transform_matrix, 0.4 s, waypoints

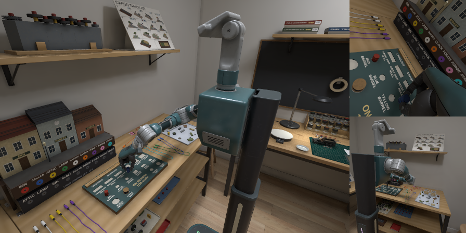R 444 178 76, 0 -1 -100, 85 52 -1, 5, tips 15 32 124, 16 59 126, 6 45 64, -10 42 57, -22 41 51. Base. Camera -118 651 680, 48 -78 -40, -85 -53 2
matrix: -0.525 0.851 -0.001 0.444 0.851 0.525 -0.009 0.178 -0.007 -0.006 -1.000 0.076; gripper: 0.005; thumb: 0.015 0.032 0.124; index: 0.016 0.059 0.126; middle: 0.006 0.045 0.064; ring: -0.010 0.042 0.057; little: -0.022 0.041 0.051
base: 0.000 0.000 0.000

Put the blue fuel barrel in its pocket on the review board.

matrix: -0.500 0.866 -0.003 0.444 0.866 0.500 -0.007 0.251 -0.005 -0.006 -1.000 0.069; gripper: 0.000; thumb: 0.016 0.041 0.122; index: 0.017 0.050 0.123; ring: -0.011 0.042 0.056; little: -0.021 0.041 0.051
